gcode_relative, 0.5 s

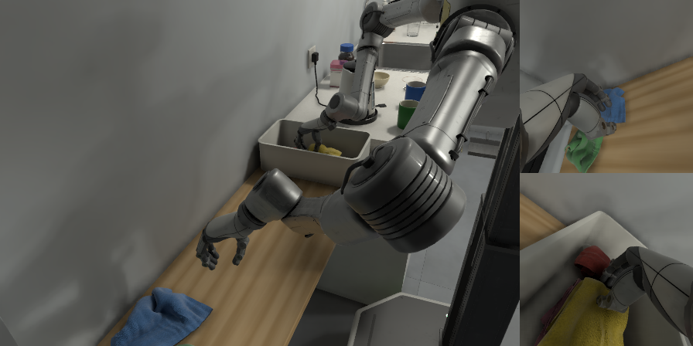R 520 -257 58, 6 0 -100, 100 -7 6, 27, tips 15 26 134, 25 70 135, 7 70 135, -11 69 131. L 499 450 173, 7 1 -100, -96 -26 -7, 32, tips 15 -27 134, 25 -75 135, 7 -75 135, -11 -75 131. Camera 139 1014 818, 35 -77 -54, -92 -38 -6

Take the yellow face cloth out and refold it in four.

T1 G91 G1 X9.9 Y1.2 Z38.7 A0.0 B1.3 C0.5 S13.5
T1 M100 (thumb) 0.7 6.7 -0.7
T1 M100 (index) -0.8 -3.5 0.0
T1 M100 (middle) 0.0 -2.2 0.6
T1 M100 (ring) 0.0 -1.0 0.0
T2 G91 G1 X0.0 Y0.0 Z0.0 A0.0 B0.0 C0.0 S31.7
